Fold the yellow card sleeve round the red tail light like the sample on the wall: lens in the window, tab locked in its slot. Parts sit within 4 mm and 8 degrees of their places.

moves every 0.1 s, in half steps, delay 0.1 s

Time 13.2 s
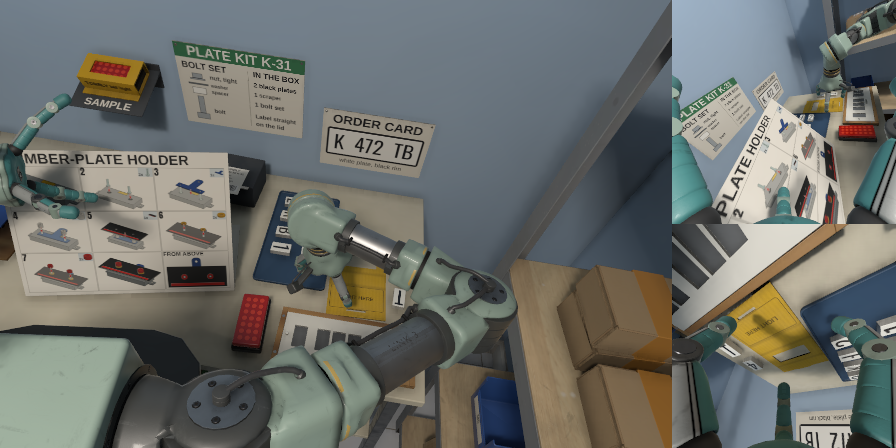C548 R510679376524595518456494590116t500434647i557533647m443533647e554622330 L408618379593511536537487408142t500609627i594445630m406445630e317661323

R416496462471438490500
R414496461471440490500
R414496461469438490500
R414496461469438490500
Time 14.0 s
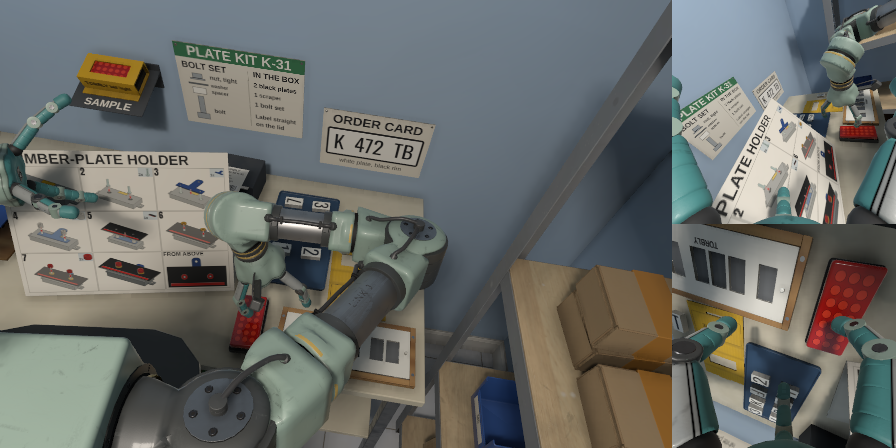C548 R478679362528596502408526529116t500434647i557533647m443533647e531621353 L408618380593511536537487408142t500609627i594445630m406445630e317661323

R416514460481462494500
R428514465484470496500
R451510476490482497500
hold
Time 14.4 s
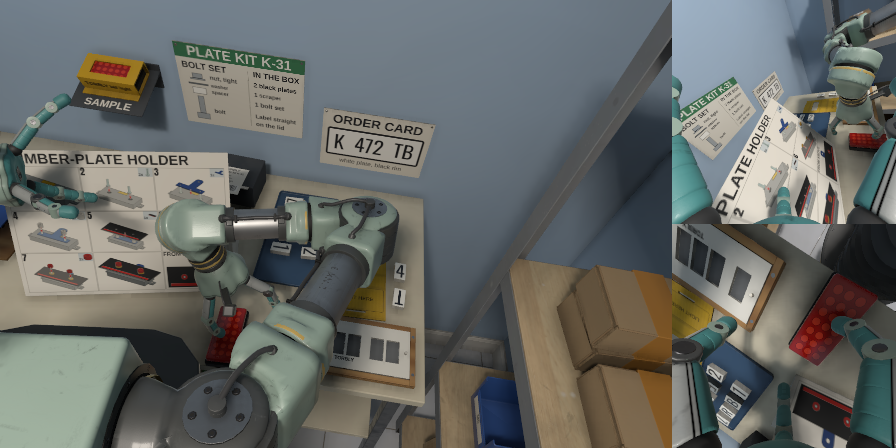C548 R466681357531595499405531508116t500434647i557533647m443533647e517622360 L407618380593510536537487408142t500609627i594445630m406445630e317661323

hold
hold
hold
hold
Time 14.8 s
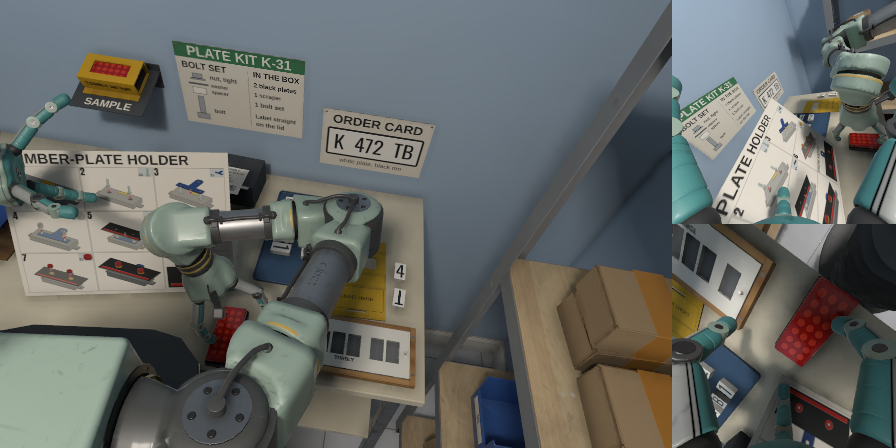C548 R464682356531595498405531506116t500434647i557533647m443533647e515622361 L407618379593510536537487408142t500609627i594445630m406445630e317661323

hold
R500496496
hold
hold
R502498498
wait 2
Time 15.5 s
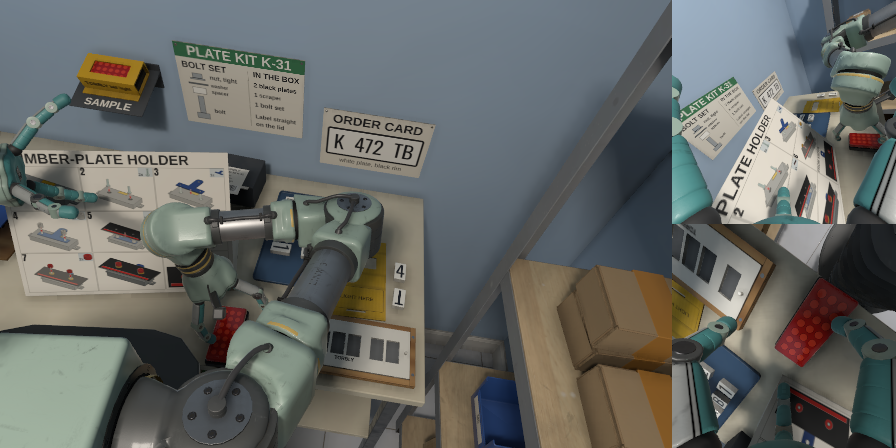C548 R464682355531595498405531506116t500434647i557533647m443533647e515622361 L407618380593510536537487408142t500609627i594445630m406445630e317661323

R490500487501500506500t500504500i496498500m503498500e505522495
R477504473500500514500t500507500
R467510460502500518500t500506500i496498500m503498500
R465518455502502520500t500502500i496497500m503498500
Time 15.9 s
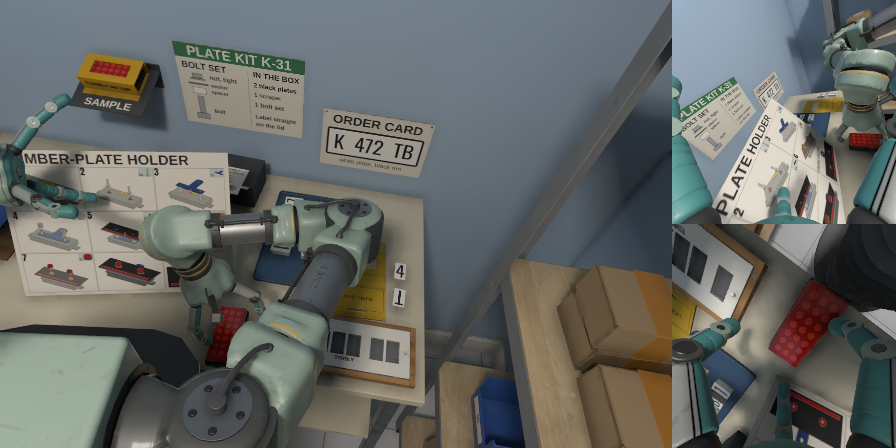C548 R461683352525597498404525506108t500440647i554531647m445531647e515626360 L407618380593510536537487408142t500609627i594445630m406445630e317661323

R474530467m503498500
R486542480t500501500m504498500
R495546491500500504500t500498500m501500500
R500542496t500504500i492496500m507497500
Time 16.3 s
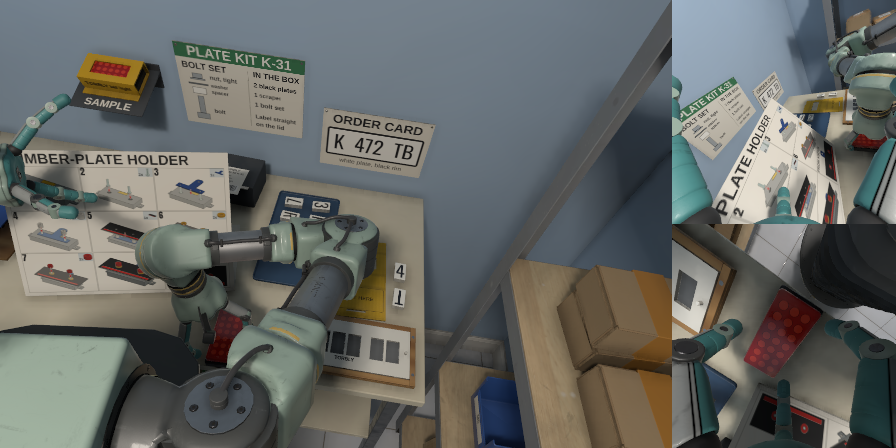C548 R457689348519598499402519507103t500440647i551529647m449529647e515635358 L407618379593510536537487408142t500609627i594445630m406445630e317661323

R502528498t500502500i499500500m501500500
Rt500506500i494497500m506496500
Rt500499500i503502500m498501500
Rt500502500i497498500m503498500
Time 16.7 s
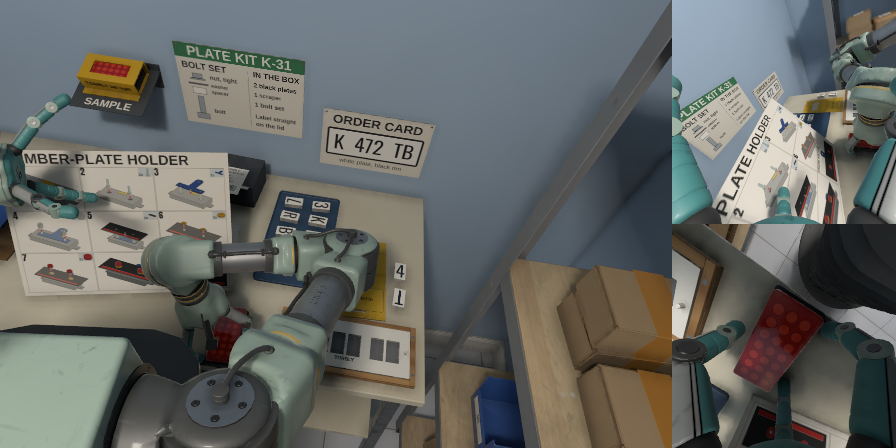C548 R457693348519598498402519507095t500443647i547528647m452528647e516638356 L407618380593510536537487408142t500609627i594445630m406445630e317661323

Rt500509500i491494499m509495500
Rt500512500i490494499
Rt500510499i490494494m510494495
Rt500503499i496498498m504497498
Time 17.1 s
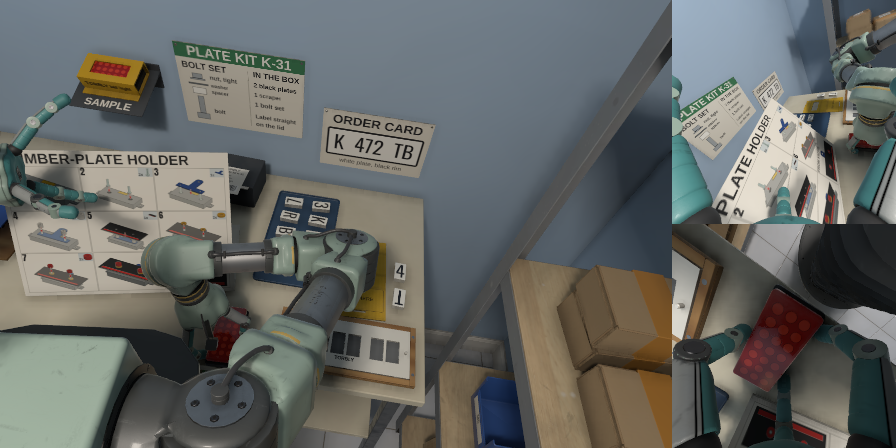C548 R457693348519598498402519507076t500452647i538523645m461523646e516638356 L407618380593510536537487408142t500609627i594445630m406445630e317661323

Rt500498500i495497495m504497496
Rt500504500i495496500m505496500
Rt500512499i488492498m513492498
Rt500519497i483489496m519488496
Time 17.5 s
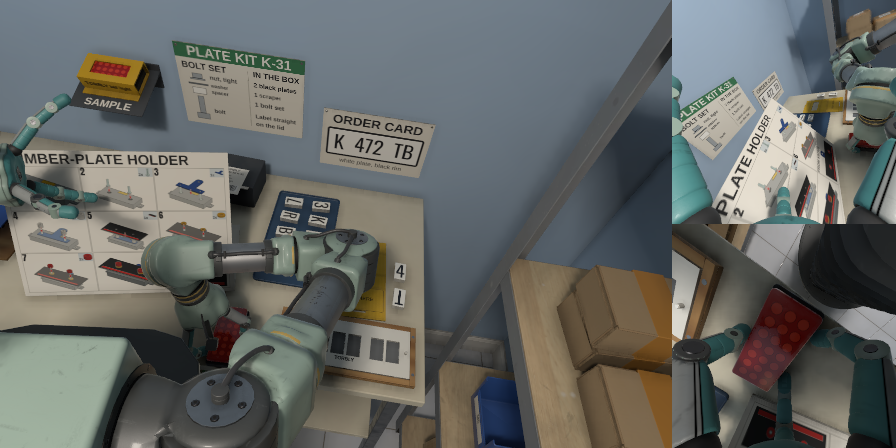C548 R457693348519598498402519507069t500451647i533521643m466521644e516638356 L407618380593510536537487408142t500609627i594445630m406445630e317661323

Rt500520496i482488494m518488494
hold
Ri490489495
hold
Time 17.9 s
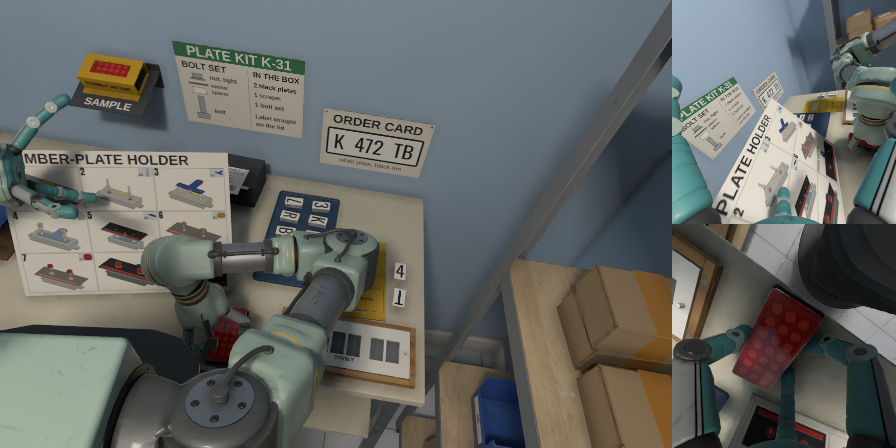C548 R457693348518598498402519507057t500452646i522520641m477520642e516638356 L407618380593510536537487408142t500609627i594445630m406445630e317661323

Ri493489496
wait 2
R504476498e502488504 L507502489489498507500
R510454501 L517508480476496515500
R521426509502492500500 L528516465456492529500
R535416514500484500500 L536522456443488537500
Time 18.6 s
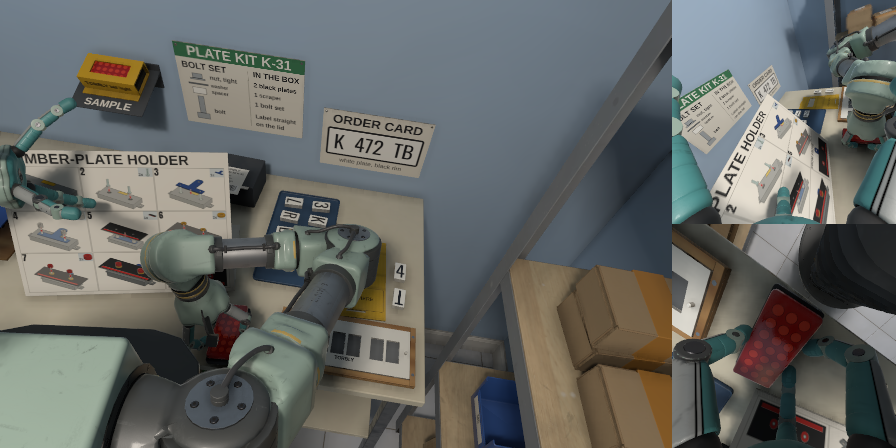C548 R458687349518598499402519506054t500453646i520520641m479520642e517633357 L410620377591522535540478411142t500609627i594445630m406445630e315656327

R556432521500464500500 L541528449434482544500
R573458527500444500500 L543530447430476548500
R587482533500430500500 L545532445431470550500
R588494535500426498500 L545530445435464553500
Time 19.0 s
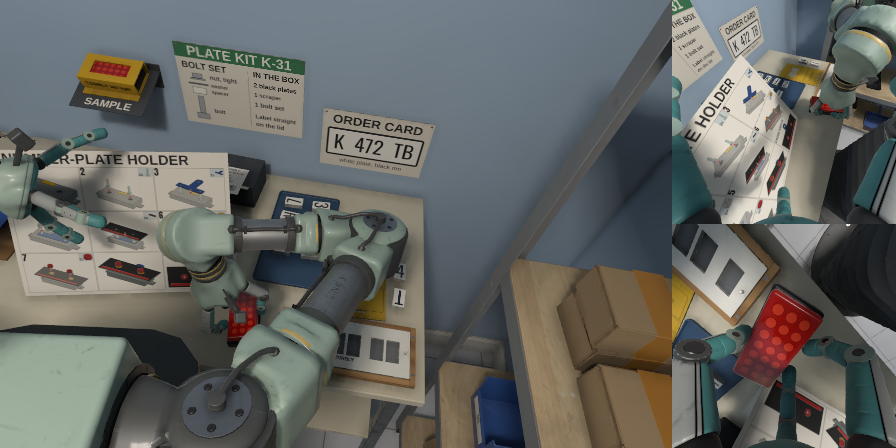C548 R471678354517598505405518473054t500452646i520520641m479520642e529627353 L417628367573562528562458434142t500609627i594445630m406445630e320638344

R588500535502426498500 L545532445439460555500
R588502535502426498500e583532417 L545532445443458556500e621394595
R587502533502424500500e579534411 L543534447447454558500e635406579
R586500535500424500500e570538408 L545534445451450558500
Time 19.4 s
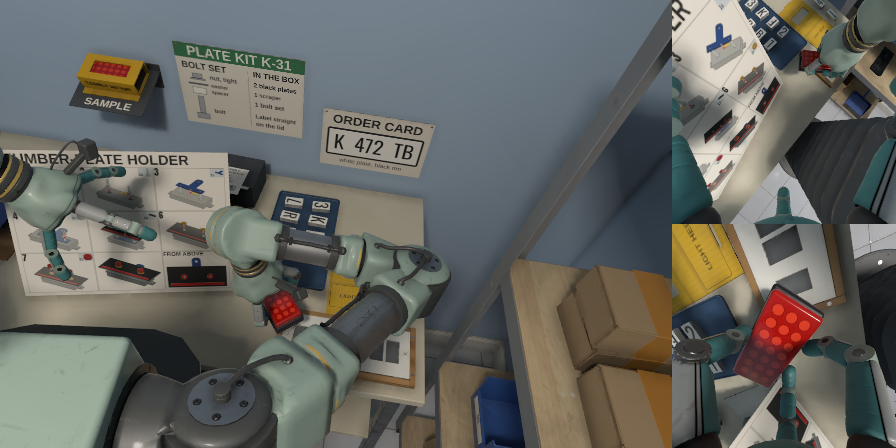C548 R486679361513598513426518435054t500452646i520520641m479520642e544633339 L424635358541590516588466468142t500609627i594445630m406445630e339619361

R586500535500424498500e558548406 L547536445456448561500
R588500535502424498500e546546407 L552536450463450558500e645430536
R586500535502424498500e537544412 L568540470474462545500
R584500534502426498500 L584542492484474530500
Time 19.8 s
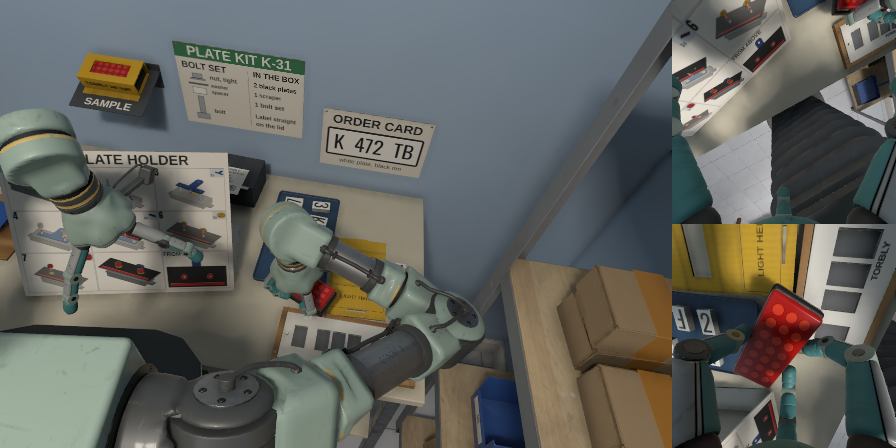C548 R500680367507598517457518412054t500453646i520520641m479520642e553640322 L432641351510599504599490496142t500609627i594445630m406445630e364607368

R573498531502434498500 L596542508492486517500
R559498525502446498500 L597540516497492510500
R537498515502466498500 L585534514500496504500
L565526512500496502500
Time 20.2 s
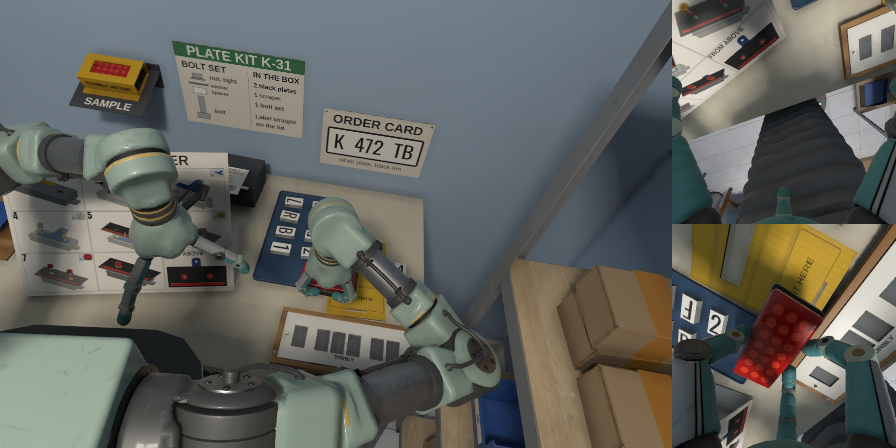C548 R511680372502598519488519402054t500453646i520520641m479520642e556644313 L449649353500600500600500504142t500609627i594445630m406445630e382608368

L538516505
L516506502
hold
hold
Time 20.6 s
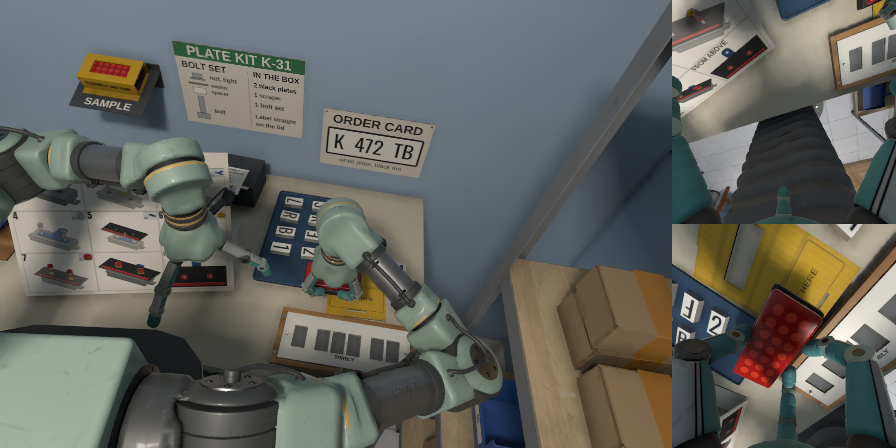C548 R512680372502598519491519402054t500453646i520520641m479520642e556644313 L454651354500600500600500505142t500609627i594445630m406445630e387608368

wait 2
Ri496488497m504489497
R496494498 L497496496
R494494497 L495494495
hold
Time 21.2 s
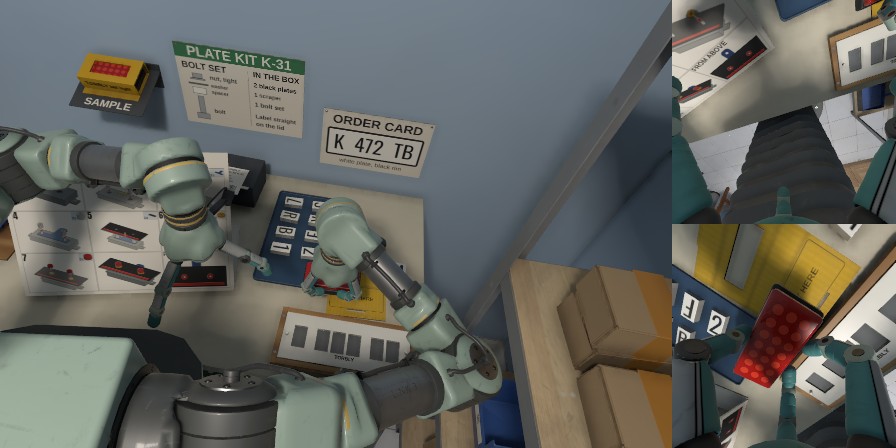C548 R511680372502598519491519402054t500452646i520520641m479520642e556644313 L454651354500600500600500505142t500609627i594445630m406445630e387608368

R494496497
hold
hold
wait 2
Re510478503
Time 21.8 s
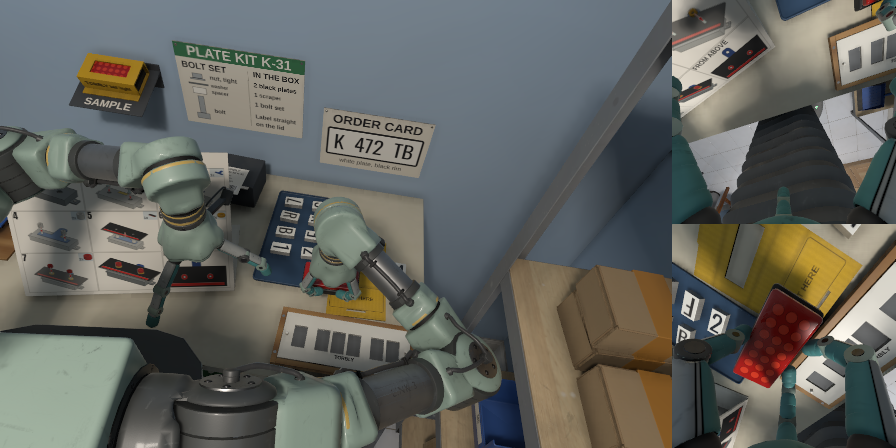C548 R511680372502598519491519402054t500452646i520520641m479520642e556644313 L453651354500600500600500505142t500609627i594445630m406445630e387608368

Re518460504
Re524444505
Re522442505
Re520444504
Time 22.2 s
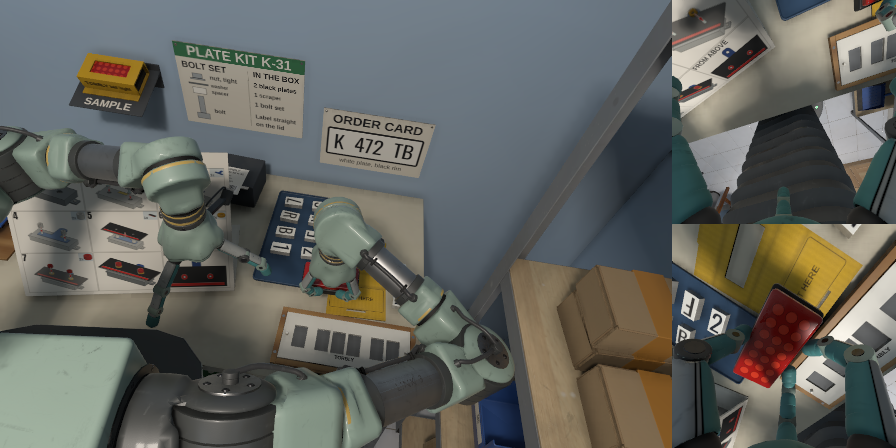C548 R511680372502598519491519402054t500452646i520520641m479520642e559636314 L453651354500600500600500505142t500609627i594445630m406445630e387608368

Re515448506
Re513448508
Re511450507
Re509452507
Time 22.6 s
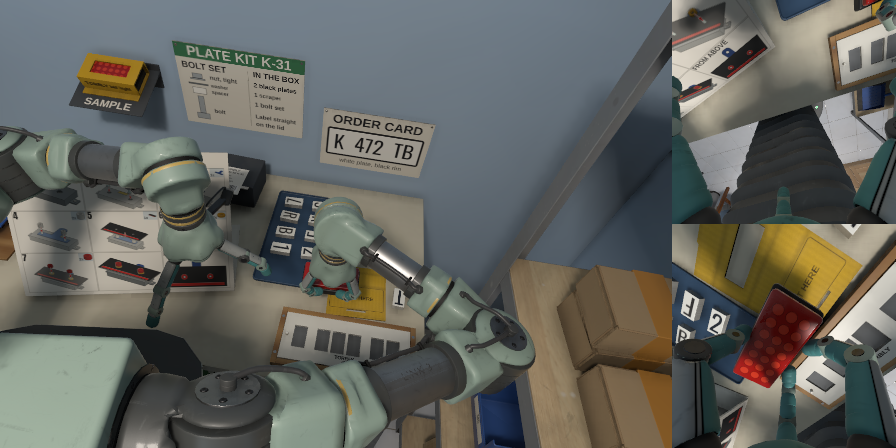C548 R511680372502598519491519402054t500452646i520520641m479520642e562627315 L453651354500600500600500505142t500609627i594445630m406445630e387608368

Re507450509
Re507454507
Ri496488496m503488497e505458507
Re503458508
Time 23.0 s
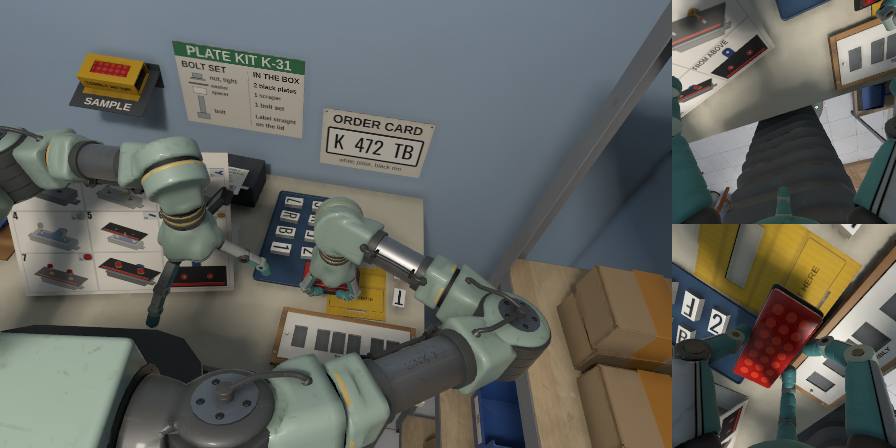C548 R511680372502598519491519402054t500452646i520520641m479520642e563619316 L453651354500600500600500505142t500609627i594445630m406445630e387608368

Re501458510
Re499458512
Re501458508
Re499458510
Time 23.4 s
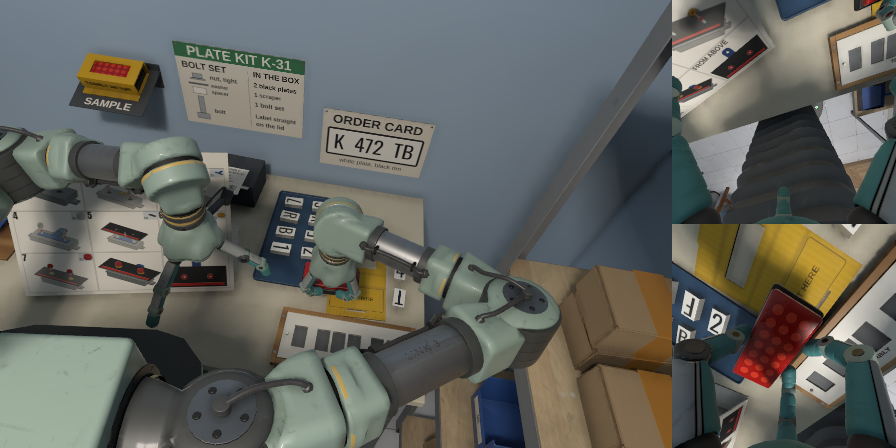C548 R511680372502598519491519402054t500452646i520520641m479519642e564611317 L453651354500600500600500505142t500609627i594445630m406445630e387608368

Re497462512
hold
hold
R498496498
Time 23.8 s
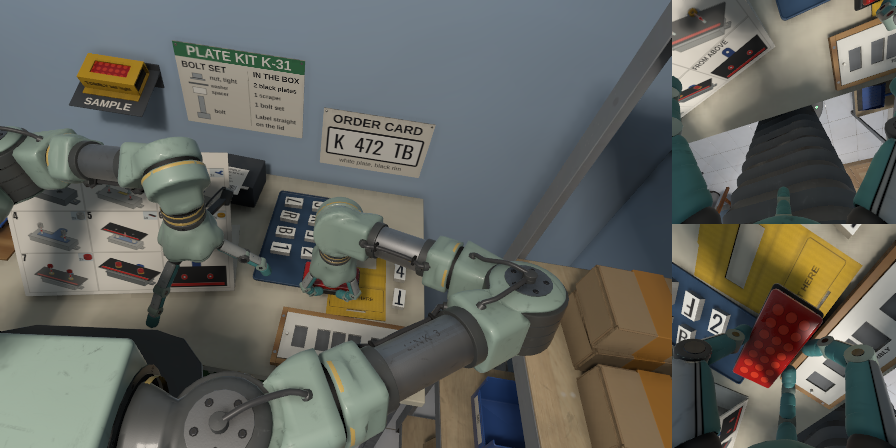C548 R511680372502598519491519402054t500452646i520520641m479519642e563606318 L453651354500600500600500505142t500609627i594445630m406445630e387608368

hold
hold
B500496501
B499486502
B497473503
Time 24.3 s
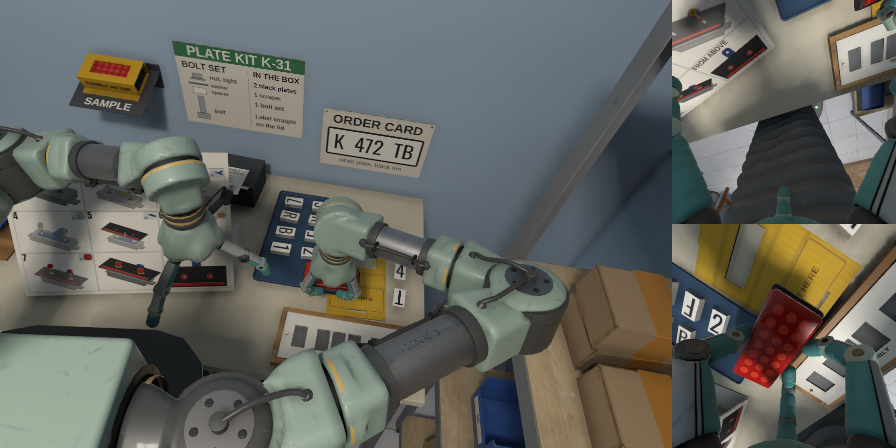C548 R512680372502598519491519402054t500452646i520520641m479519642e566606318 L454651354501600500600499505142t500609627i594445630m406445630e389608368

B496464503
B497464503
B498473503
R494496499500498500500 B499487502
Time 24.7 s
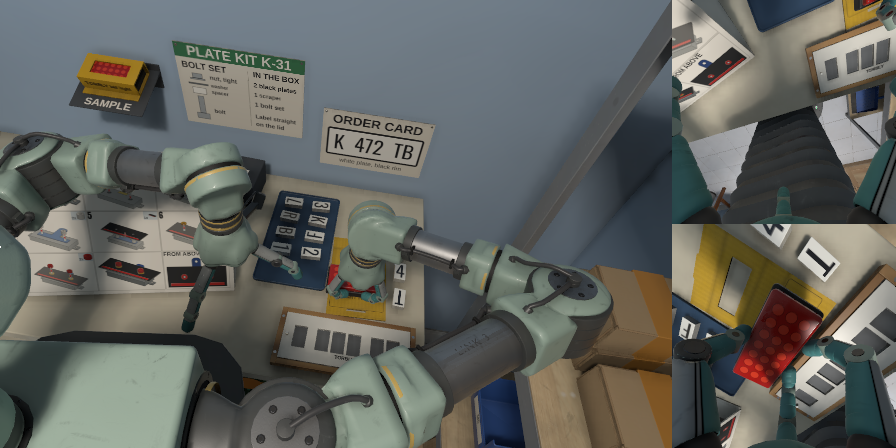C548 R529681371500598519491519402054t500452646i520520641m479519642e579606318 L472651352499600500600501506142t500609627i594445630m406445630e402608366

hold
R478488499
hold
hold
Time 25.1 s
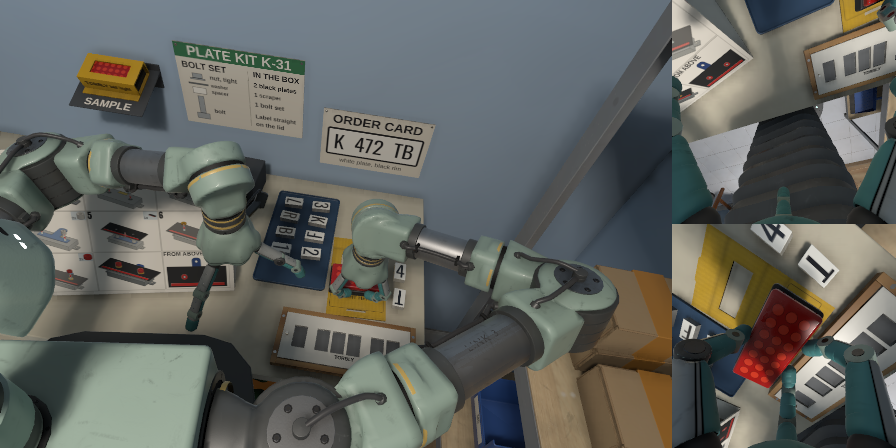C548 R524679372502598519493519402054t500452646i520520641m479519642e579606319 L467651353501600500600499506142t500609627i594445630m406445630e401609366

hold
R508500497
hold
hold
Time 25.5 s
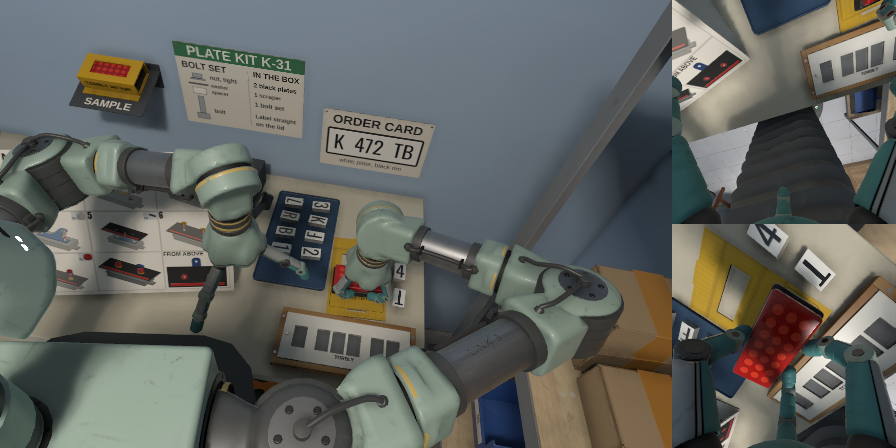C548 R527680372501598519492519402054t500452646i520520641m479519642e580606318 L470651352500600500600500506142t500609627i594445630m406445630e403608366

hold
hold
hold
hold
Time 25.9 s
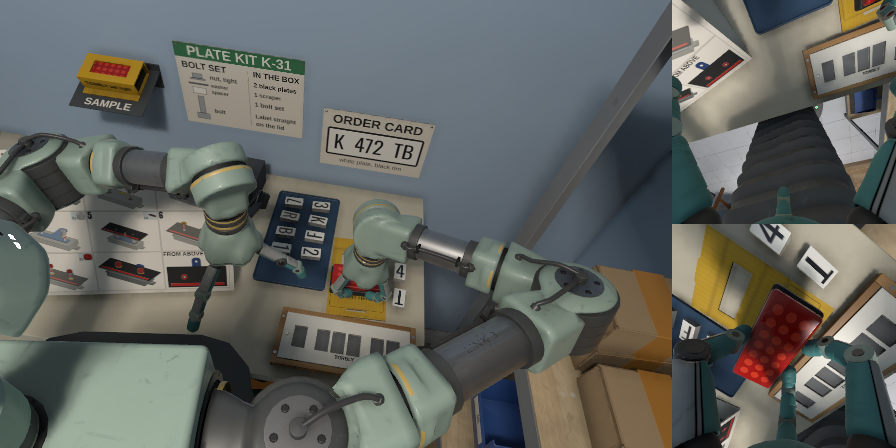C548 R526680372501598519493519402054t500452646i520520641m479519642e580606318 L469651353500600500600500506142t500609627i594445630m406445630e402608366

R500516496494500501500
R500532496488500503500
R501546494483500504500i497487496m503487497
R500546496485500504500
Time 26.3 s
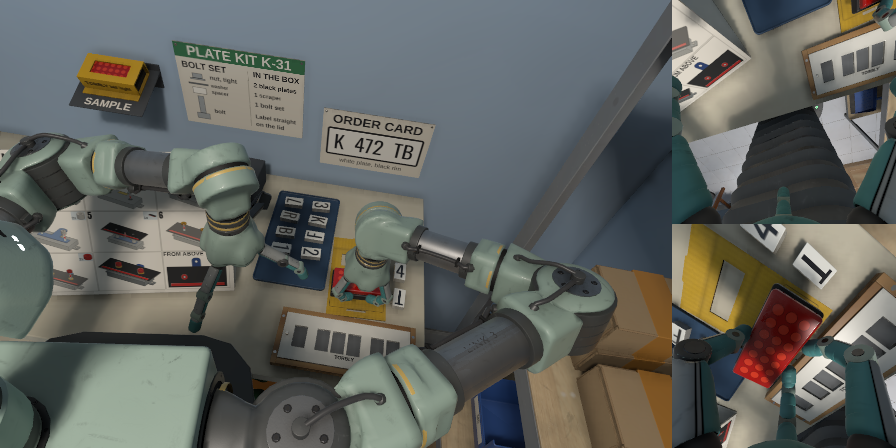C548 R526685371500599513492513401054t500452646i520520641m479519642e579608320 L469651353500600500600500506142t500609627i594445630m406445630e402608366

R500540496
R500532496496500502500t500515498i495494497m504494498
R498518496t500505499i499497499m501497499
Rt500499500i501500501m500500501
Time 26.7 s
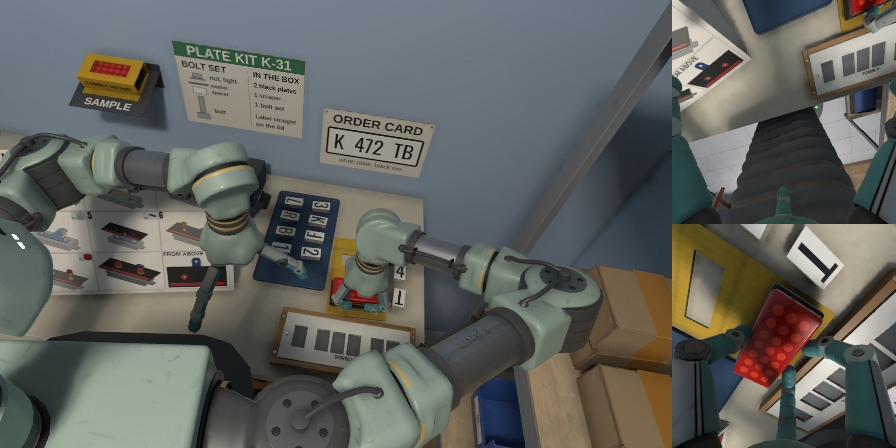C548 R527692371498600509492509401054t500452646i520520640m479520642e578611321 L469651353500600500600500506142t500609627i594445630m406445630e402608366

Rt500497500i502501503m498501503
R498498498t500497500i503501505m497501504
Rt500496500i504502504m496502503
Rt500493500i519507504m481507503
Rt500496500i525510502m476507501
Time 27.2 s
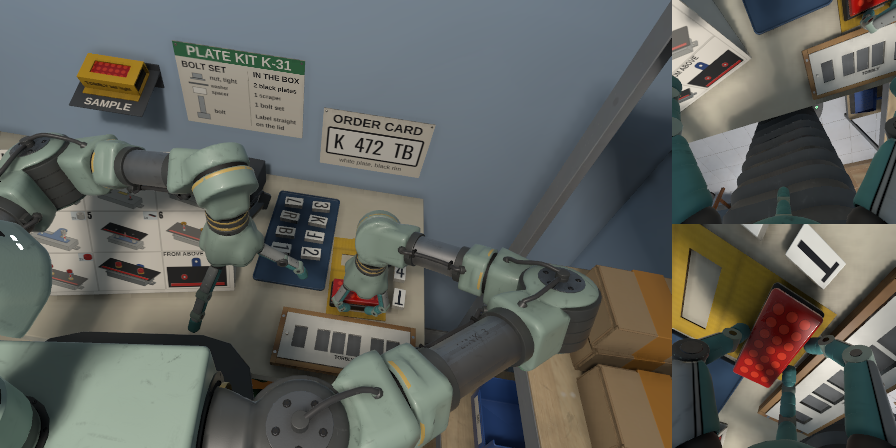C548 R527692371498600509492509401063t500448646i524522645m475522646e578611321 L469651353500600500600500506142t500609627i594445630m406445630e402608366

Rt500499500i520505501m481505500
Ri510501499
hold
hold
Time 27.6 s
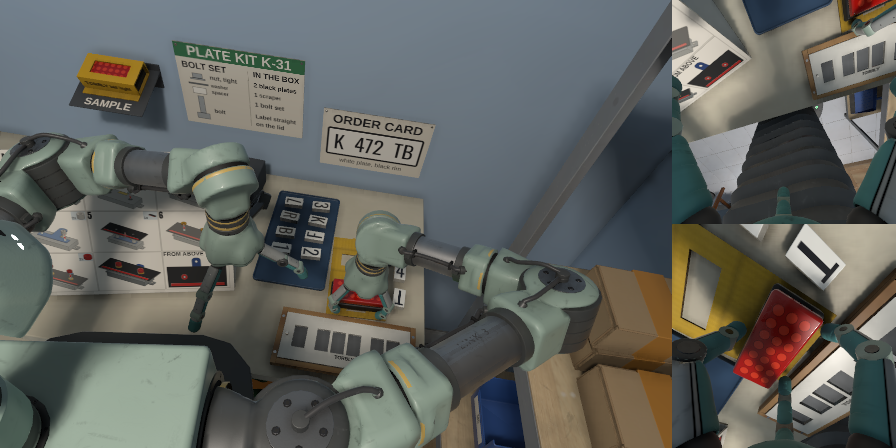C548 R527692371498600509492509401093t500445646i546528647m454528647e578611321 L469651353500600500600500506142t500609627i594445630m406445630e402608366

R498492498
R498476498
R498454500t500505500i497497500m503497500
R499440512504500500500t500513498i490493498m510493498
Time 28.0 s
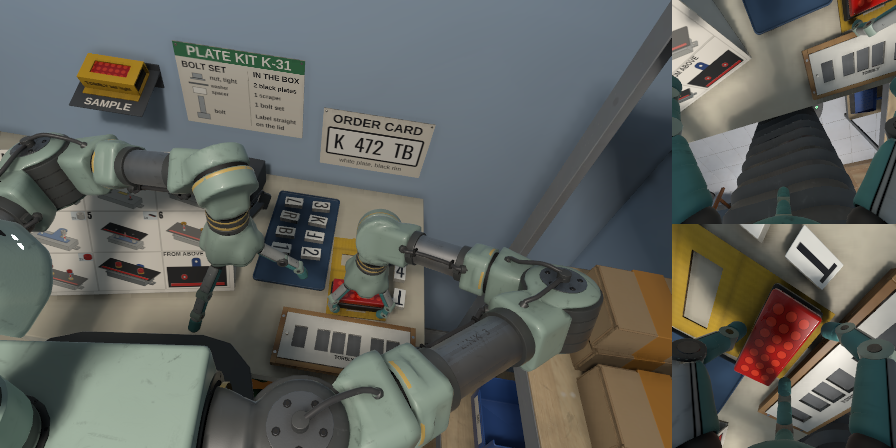C548 R527689371498600509492509401091t500446646i546527646m454527646e578609321 L469651353500600500600500506142t500609627i594445630m406445630e402608366

R501438526506500499500i490493497m510493497
R503458557512502497500t500511494i489494493m510494493
R504484583519502496500t500505499i495497500m505497500
R506504601523502497500t500508498i491495498m509495498
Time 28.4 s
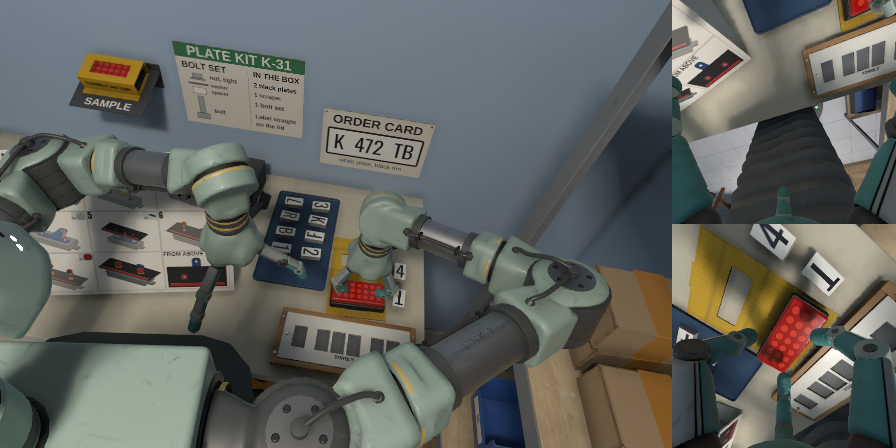C548 R528681380499599515492515402063t500461642i534519642m466520642e577607323 L469651352500600500600500506142t500609627i594445630m406445630e402608366

R505512605525500495500t500502497i498499497m502499497 L498500500500498500500
R506518597523500495500t500504498i494497497m506497497 L502506504500488500500
R504522583521500496500t500508497i490495496m510494496e473520537 L505512509500476500500
R504528565517500496500t500499499i502501500m498501500e478520530 L508520513500464500500e504512498
